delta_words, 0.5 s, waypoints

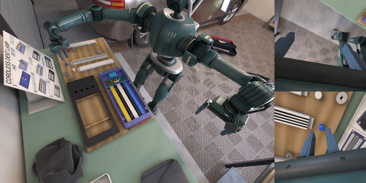R -430 649 694, 1 100 0, -52 0 -85, 24. L 365 463 193, 0 100 0, -70 0 72, 110. Base. Camera 1564, 10 82 57, 99 -12 0

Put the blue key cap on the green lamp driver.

R left 9 down 50 away 5 ccw 1 tipleft 1 L right 0
